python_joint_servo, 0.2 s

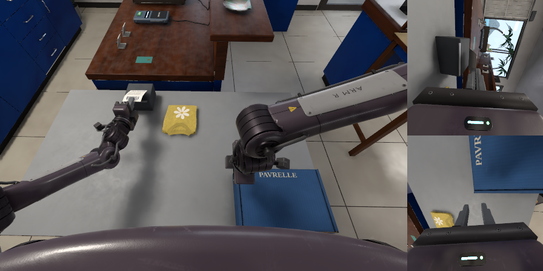R joints 98 30 -117 131 -71 -27 98, 367 -99 168, 30 -1 -95, -95 1 -30, 29. L joints 31 47 -71 76 37 -14 -27, 675 300 128, 99 -2 -16, 16 0 99, 0. Torso joints 843. Base. Head 0 57. Camera 131 7 719, 53 0 -85, 0 -100 0
right.servo_j([1.710, 0.530, -2.037, 2.280, -1.232, -0.466, 1.719])
right.gripper.move(0.029)
left.servo_j([0.536, 0.814, -1.245, 1.328, 0.641, -0.246, -0.469])
left.gripper.move(0.000)
torso.move(0.843)
base.move(0.000, 0.000, 0.000)
head.move(-0.001, 1.000)

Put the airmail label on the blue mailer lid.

right.servo_j([1.711, 0.540, -2.040, 2.288, -1.229, -0.472, 1.716])
left.servo_j([0.535, 0.815, -1.246, 1.338, 0.646, -0.251, -0.475])
base.move(-0.020, -0.024, 0.000)
